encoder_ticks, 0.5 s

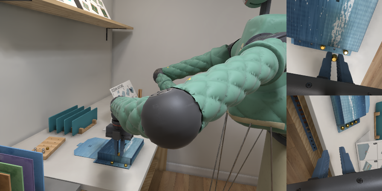R joints 70 25 -119 140 11 -108 32, 449 -20 84, 71 -3 -71, 71 -3 71, 24. L joints 67 56 -91 119 68 -79 -27, 620 249 64, 0 0 -100, -100 4 0, 13. Torso joints 768. Base. Camera 358 1085 517, 19 -96 -22, -98 -21 5
2840,2336,691,3642,2173,818,2408,24,2812,2690,1010,3403,2826,1152,1739,13,768,0,0,2048

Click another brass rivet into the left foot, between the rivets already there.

2840,2335,691,3642,2173,818,2408,24,2796,2688,1005,3391,2810,1167,1736,0,768,0,0,2048
